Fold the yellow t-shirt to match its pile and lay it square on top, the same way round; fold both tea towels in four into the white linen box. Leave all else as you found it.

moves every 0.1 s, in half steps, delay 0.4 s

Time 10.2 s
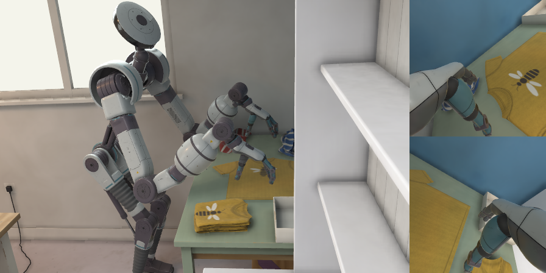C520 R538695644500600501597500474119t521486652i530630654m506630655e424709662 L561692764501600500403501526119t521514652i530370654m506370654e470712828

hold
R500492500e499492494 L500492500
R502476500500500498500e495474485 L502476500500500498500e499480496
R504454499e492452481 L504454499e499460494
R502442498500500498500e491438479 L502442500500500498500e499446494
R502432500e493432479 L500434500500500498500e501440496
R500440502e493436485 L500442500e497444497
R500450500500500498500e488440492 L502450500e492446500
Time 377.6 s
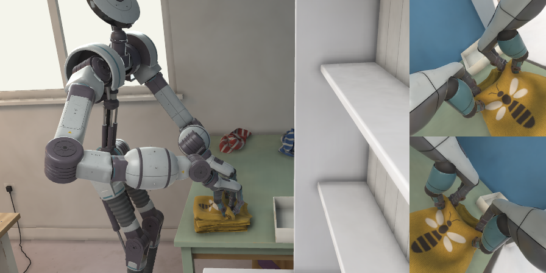C520 R511705598505600501593495536006t520535653i529562655m506561654e380624553 L509705631508600501403508523006t524465653i531438655m507440654e472679750

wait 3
Rt505533489 Lt501469490
R502500500t504524493i500488495m501497497 L502500502t500477494i498511495m499502497
R504500499t502502499i501515502m500517501 L504500501t498497499i499486502m498487500
R506500499t501483501i501533501m500531502 L504500501t498515500i499471501m499466501
R508500500t501478501i500531500m500533501 L506500501t498521501i500469500
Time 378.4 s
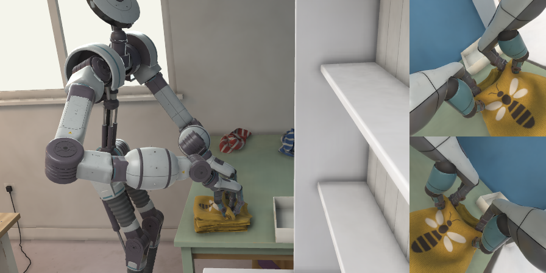C520 R511705598505600500593495536006t520535653i529562654m506561654e380624554 L509705631508600500403508523006t524465653i531438655m507440654e472679750

R506500501t500479500i500521498m500521499 L506500501t499521500i500477498m500481499
R506500501t500492499i500511498m500510498 L506500501t500508500i500487498m500489499
R504500501t500499500m500503499 L504500501i500495499
R506500501i500502500 L506500499t500499500
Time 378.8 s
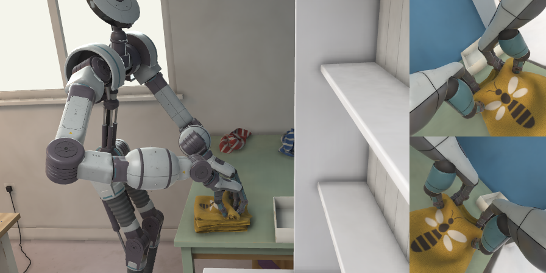C520 R512705598505600500593495536046t521523654i530589656m506590656e381625554 L510705631508600500403508523044t521476653i530413656m506411655e473679751

R506500501 L506500499m500499500
R506500501t500501500 L506500501
R506502499 L506502501i500501500
R506502499 L506502501
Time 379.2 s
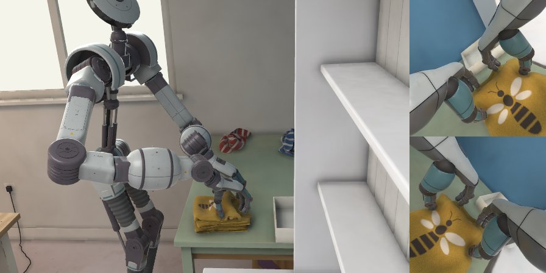C520 R513705598505600500593495536063t521516654i530600654m506600655e382626554 L511705632508600500403508523063t521484653i530400654m506401654e473678751

R504502501 L504502501
R504502501 L506502501
R506502501 L506504501
R506502501 L506502501
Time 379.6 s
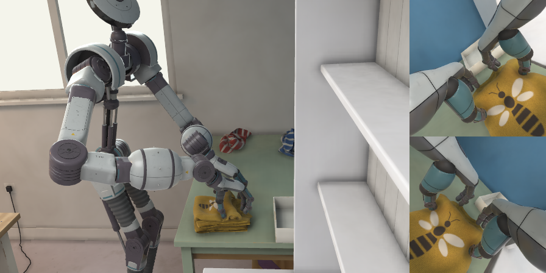C520 R514706598505600500593495536062t521516654i530599654m506600655e383627555 L512706631508600500403508523063t521484653i530401655m506401654e473678751

R506502501 L506502501
R506504501 L506502501t500499500
R506504501 L506504501
R504502501
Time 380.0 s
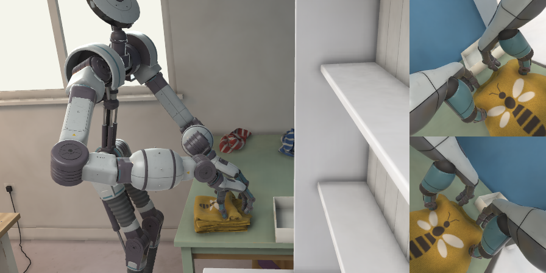C520 R516706598505600500593495536062t521516654i530599654m506600655e383627555 L513706632508600500403508523063t521484653i530401655m506401654e473678751

R506502501 L506502501
R506502501t501501499 L506502501
hold
hold
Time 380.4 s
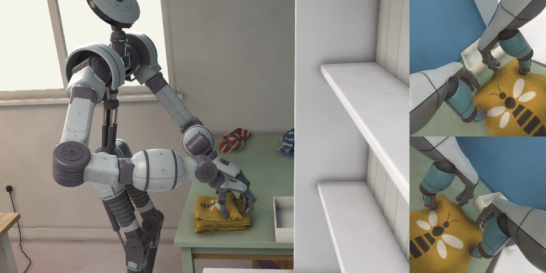C520 R517706599505600500593495536062t521516654i530599654m506600655e384628555 L514707632508600501403508523063t521484653i530401655m506401654e474678751

Lt500498500
hold
Rt500501500i500499500m500499500 Li500501500m500501500
R500502500t500505500i500496500m500495500 L500502500500500502500t500496500i500504500m500504500
R498504500498502502500i500495500 L500502500501502504500t500495500i500505500m500505500
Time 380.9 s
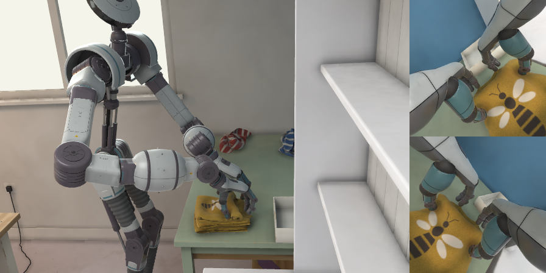C520 R517707599505600500593495536062t522517653i530599654m506600655e385629556 L515707632508600500403508523062t521483653i530401655m506401654e474678751

R498504500499502504500t500505501i500495500m500495500 L500502498499502506500t500495500i500505500m500505500
R498502500499500504500t500504500i500495500m500495500 L500500500499500506500t500496500i500505500m500505500
R498500500499500504500t500504500i500495500m500495500 L500500500500500508500t500496500i500505500m500505500
R500500500499500506500t500504500i500495500m500495500 L500500500500500508500t500496500i500505500m500504500
R500500500t500504500i500496500m500495500 Lt500496500i500505500m500504500
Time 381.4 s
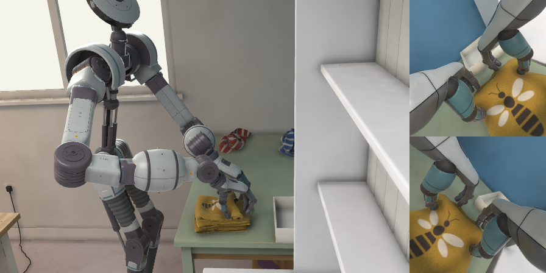C520 R517707599504600500594497535053t522521653i530594654m506595655e385629556 L515707632505600501403505524054t521480653i530406655m506406654e474678751

Rt500504500i500496500m500495500 Lt500496500i500505500m500504500
R498500500t500504500i500496500m500495500 L498500500t500495500i500505500m500504500
R498500500t500504500i500496500m500495500 Lt500495500i500505500m500504500
R498502500t500504500i500496500m500495500 L498500498t500495500i500505500m500504500
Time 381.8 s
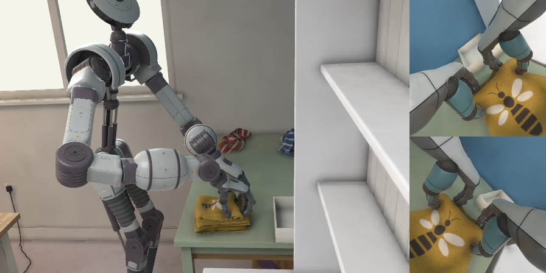C520 R517707599500600499594500535043t522525653i530588654m506588655e387629556 L515707632500600500403500523044t521476653i530412655m506411654e474678750

R498504500t500505500i500496500m500495500 L498502498t500495500i500505500m500504500
R498506500t500505500i500495500m500495500 Lt500495500i500505500m500504500
R498506500t500505500i500495500m500495500 L498504500t500494500i500505500m500504500
R498504500t500506500i500495500m500495500 L498504500t500494500i500505500m500504500
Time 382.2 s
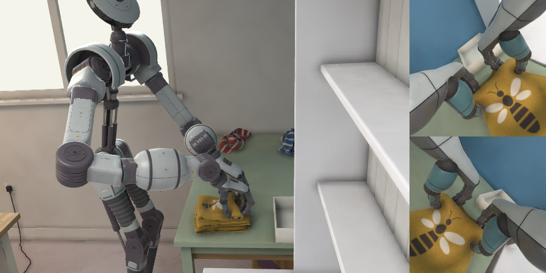C520 R516707599500600499594500535034t522528653i530583654m506582655e386629556 L514707632501600500403500523034t521471654i530418655m506416654e474678750

R498504500t500506500i500495500m500495500 L498506500t500494500i500505500m500504501
R498504500t500507500i500495500m500495500 Lt500493500i500506500m500504501
Rt501503500i500494500m500494500 L500504500t500493499i500506500m500505500
R500504500i500494500m500494500 L500504500t500492499i500507499m500506499
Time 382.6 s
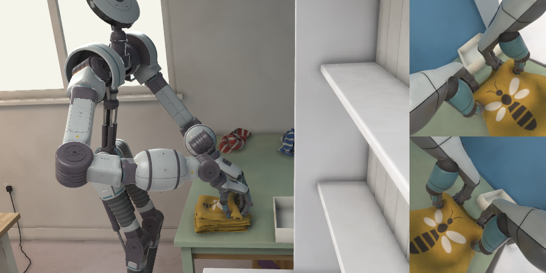C520 R516708599500600499594500535025t521532654i530578655m506576655e386629556 L514708632501600500403500523023t521466654i530424655m506421654e473678750

Ri500493499m500494499 Lt500497499i500508499m500506499
Rt501502499i500493499m500494499 Li500506499m500506500
Ri500493499m500494499 Li500502499m500505500
Ri500494500m500495500 Lm500506500
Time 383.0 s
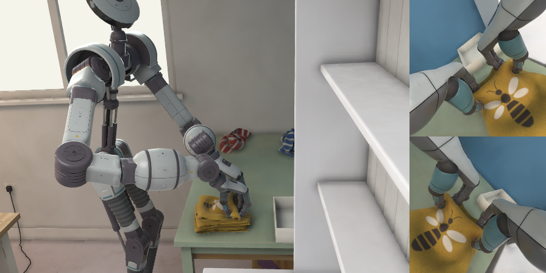C520 R515708599500600499594501535017t520533654i530572655m506569655e386629556 L513708632500600500403500523014t521463654i530429655m506427655e473678751

Ri500494500m500496500 Lm500506499
Rt501505499m500499499 Lm500507499
Rt502518497i500490496m501495498 Lt501490498i500506498m500504498
Rt503529492i499484493m501492496 Lt502478494i499513495m501506496
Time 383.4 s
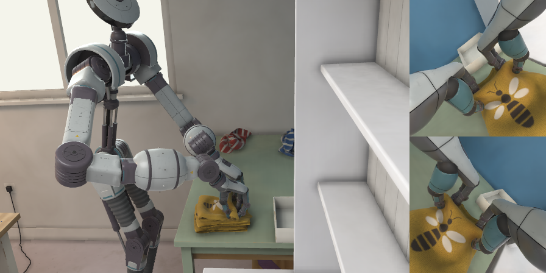C520 R515708599500600499594500535012t520533654i530567655m506563655e386629556 L513708632500600500403500523012t521464654i530430655m506432655e473678751

R500504498t504536488i499481490m501489494 Lt503467489i499520492m501510494
Rt504536488i499481491 Lt504465487i499520491m501511494
Rm501490495
Li500520492
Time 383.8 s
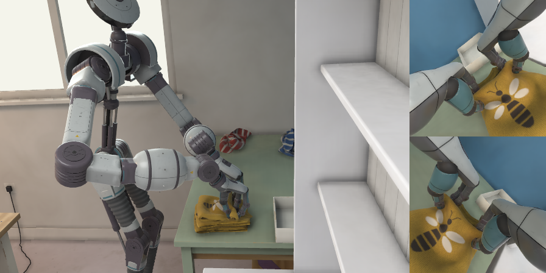C520 R515708599500600499594500535006t520535654i530561654m506561654e386629556 L513708632500600500403500523009t521463654i530432655m506435655e473678751

Ri500478490
Rt505534488
Lt503466487i498520491m501512494
Ri497478490
